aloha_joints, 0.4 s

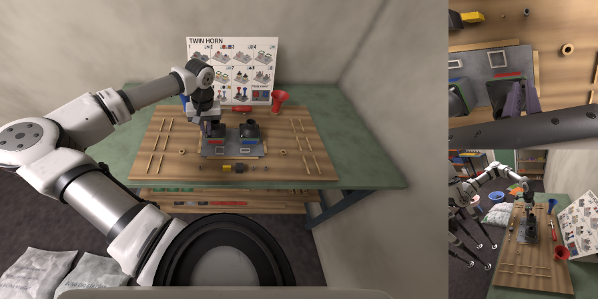R joints -66 102 88 113 78 87 -53, 688 68 960, 0 0 -100, -11 99 0, 9. Torso joints 639. Base. Head 0 52. Camera 245 0 1423, 61 0 -79, 0 -100 0
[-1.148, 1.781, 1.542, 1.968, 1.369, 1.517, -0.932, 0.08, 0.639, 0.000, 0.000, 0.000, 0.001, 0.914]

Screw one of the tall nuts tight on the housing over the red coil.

[-1.147, 1.724, 1.507, 1.970, 1.408, 1.567, 0.007, 0.06, 0.639, 0.000, 0.000, 0.000, 0.000, 0.914]
